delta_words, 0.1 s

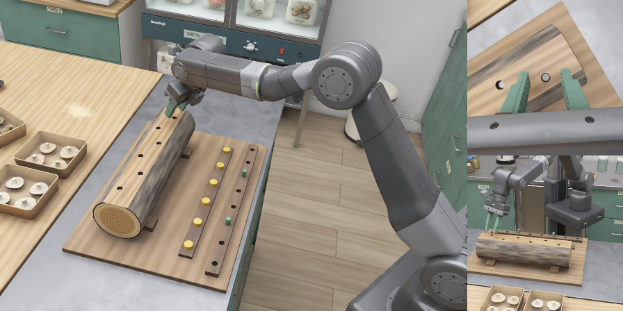R -95 679 997, -33 90 27, 64 0 77, 38. Camera 838, 6 64 77, 100 -9 0

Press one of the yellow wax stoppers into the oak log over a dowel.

R right 7 up 30 ccw 1
